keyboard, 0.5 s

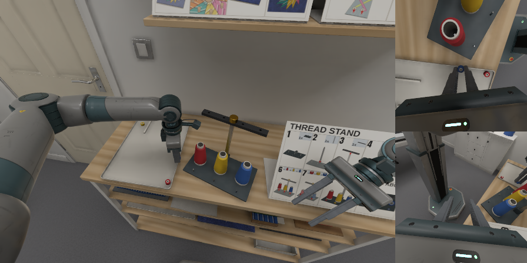R 296 481 166, -72 64 -28, -36 0 93, 49. L -87 576 418, 0 100 1, 10 1 -99, 19. Base. Head 6 45. Camera 627, 0 71 70, 100 0 0

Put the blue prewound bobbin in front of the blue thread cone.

L> d81 f2 s63 q21 x19
